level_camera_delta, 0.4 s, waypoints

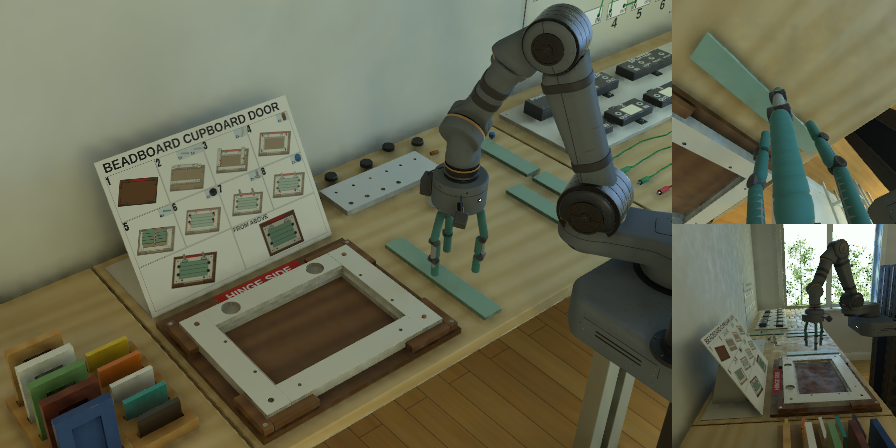R 224 1082 1402, 0 100 1, 79 -1 61, 76. Base. Camera 1906, 0 58 82, 100 0 0

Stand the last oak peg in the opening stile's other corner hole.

R486454653511506510479 B500500500
